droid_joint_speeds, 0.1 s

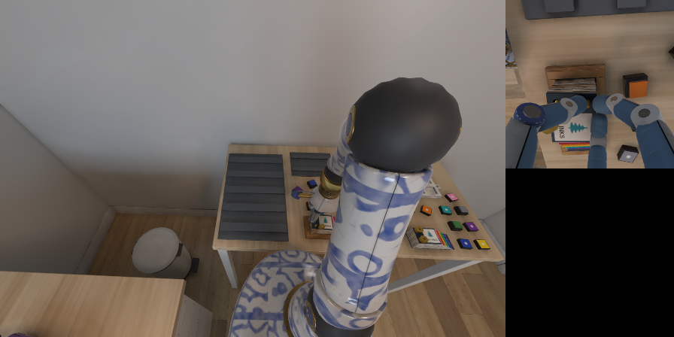R joints -10 17 -23 139 15 26 8, 357 -58 72, 1 0 -100, 83 -55 1, 12, tips 0 -12 146, 10 6 146, -7 16 147. Torso joints 545. Base. Camera 16 152 743, 62 2 -78, 2 -100 0

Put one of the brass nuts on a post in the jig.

[1.05, -0.21, 1.01, -0.09, -0.70, 0.09, -3.26, 0.90, 0.000, -0.012, 0.006, 0.000, 0.000, 0.000, -0.010, -0.014, -0.005, 0.000, 0.000, 0.000, 0.00]
